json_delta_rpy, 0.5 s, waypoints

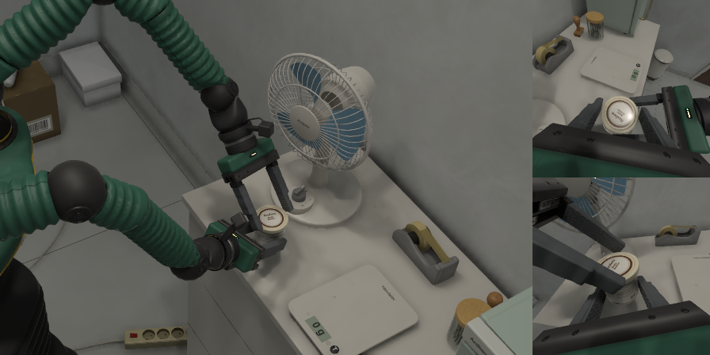R 620 215 913, 46 75 -48, 85 -53 0, 61. L 625 220 971, 50 -42 -75, -64 -77 0, 71. Camera 691 -961 2271, -5 70 -71, 99 14 7

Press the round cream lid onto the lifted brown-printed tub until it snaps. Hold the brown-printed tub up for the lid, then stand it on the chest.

{"right": {"position": {"x": -0.1, "y": -0.1, "z": 0.2}, "rotation": {"roll": 0.2, "pitch": -0.3, "yaw": -0.7}, "grip": 0.47}, "left": {"position": {"x": -0.3, "y": 2.3, "z": -3.3}, "rotation": {"roll": 0.0, "pitch": 0.0, "yaw": 0.1}, "grip": 0.56}}
